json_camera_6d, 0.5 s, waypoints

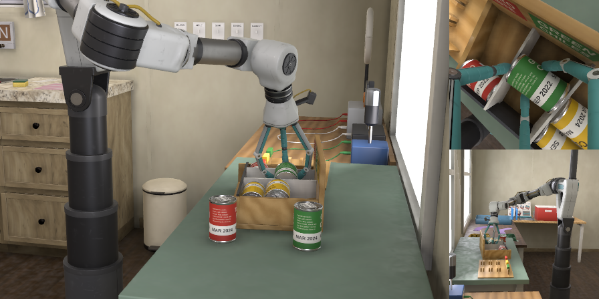R 144 50 1424, 13 81 57, -6 58 -81, 54, tips 0 -28 198, 30 19 199, -31 19 199. Base. Camera 441, 1 -98 -21
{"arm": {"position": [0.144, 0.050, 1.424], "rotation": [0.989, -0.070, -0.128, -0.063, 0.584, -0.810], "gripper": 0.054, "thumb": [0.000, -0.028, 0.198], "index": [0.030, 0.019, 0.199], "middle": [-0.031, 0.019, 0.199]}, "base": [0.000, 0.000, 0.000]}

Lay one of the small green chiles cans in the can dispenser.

{"arm": {"position": [0.145, 0.053, 1.424], "rotation": [0.989, -0.070, -0.130, -0.064, 0.594, -0.802], "gripper": 0.039, "thumb": [0.000, -0.025, 0.198], "index": [0.011, 0.014, 0.195], "middle": [-0.011, 0.015, 0.195]}, "base": [0.000, 0.000, 0.000]}
